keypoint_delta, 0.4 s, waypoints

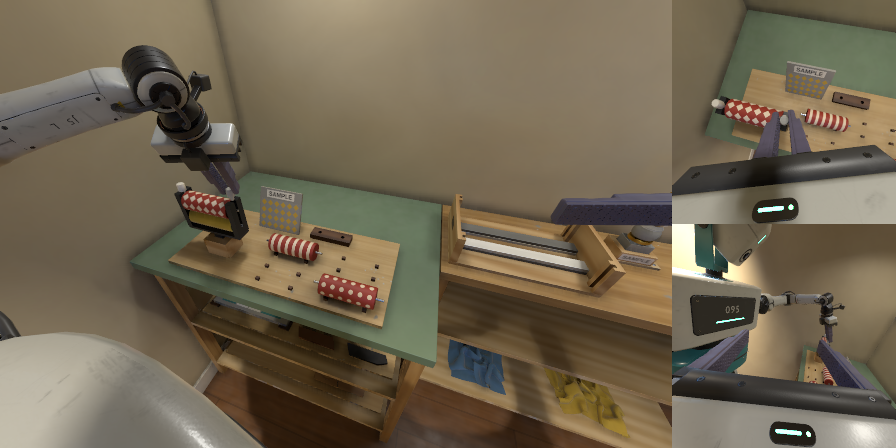R 208 139 119, -99 7 11, 10 -8 99, 128. L -239 285 495, -2 88 47, 100 0 5, 16. Camera 509, 0 62 79, 100 0 0

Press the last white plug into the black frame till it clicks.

L499510500487500499518500501
